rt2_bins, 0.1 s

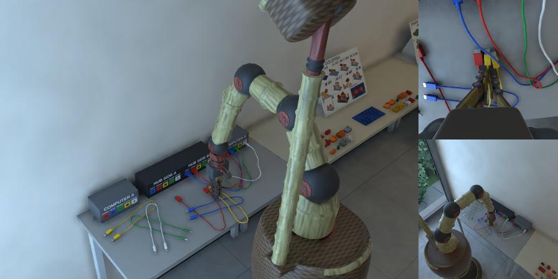R 557 3 18, 0 -1 -100, 1 -100 1, 3. Base. Camera -592 879 1423, 65 -46 -61, -57 -82 3

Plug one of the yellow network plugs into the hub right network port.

0 128 128 128 128 128 128 255 128 128 128
